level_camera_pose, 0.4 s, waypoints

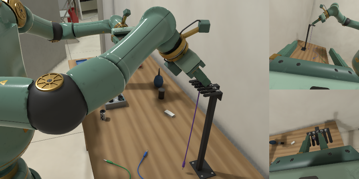R 182 324 580, 65 73 21, 30 0 -95, 29. L -1 360 933, 41 7 -91, -91 -4 -41, 110. Base. Camera 693, 0 53 85, 100 0 0
R546581395565573521530500405029 L500590483541507409409496459110 B500500500

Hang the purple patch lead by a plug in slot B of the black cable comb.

R543578394565573521531500405036
